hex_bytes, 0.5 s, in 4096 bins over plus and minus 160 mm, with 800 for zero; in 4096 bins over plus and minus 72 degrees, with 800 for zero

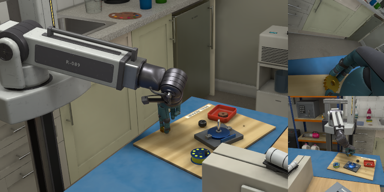R 29 728 1349, 0 100 -1, -11 1 99, 25, tips 15 27 121, 24 67 123, 6 67 121, -8 30 75, -17 31 66. Camera 751, -2 41 91, 100 6 0

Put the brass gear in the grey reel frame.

80380D6F1800800800E5A8037C28228017FC8018048218158047E87AC8097F07AF
